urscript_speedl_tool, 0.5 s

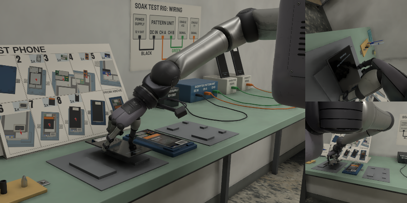R -77 268 766, -30 92 27, -68 -1 -74, 50, tips 13 -4 104, 12 81 105, 5 37 55, -8 35 49. Base. Camera 310, 0 21 98, 100 -2 0

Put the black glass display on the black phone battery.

speedl(in_tool([-0.010, -0.229, 0.001, 0.00, 0.02, 0.00]), a=5)
rq_move(146)
set_thumb([0.000, 0.000, 0.000])
set_index([0.000, 0.000, 0.000])
set_middle([0.000, 0.000, 0.000])
set_ring([0.000, 0.000, 0.000])
set_base([0.000, 0.000, 0.000])
